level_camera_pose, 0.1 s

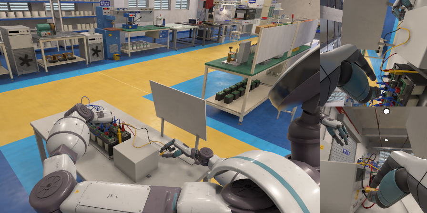R 48 842 1084, -85 52 5, -42 -74 52, 0, tips 21 43 153, 24 70 155, 9 56 79. L -295 628 1052, -25 70 67, -87 14 -48, 8, tips 21 -38 154, 23 -78 155, 8 -54 93. Base. Camera 920, 1 44 90, 100 -3 0
R512711521415552505458426552000t500500500i500500500m500500500 L426657513475570567413514452008t500500500i500500500m500500500 B500500500

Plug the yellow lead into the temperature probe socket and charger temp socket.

R509714524415553506457426552000t501511497i502487496m500499500
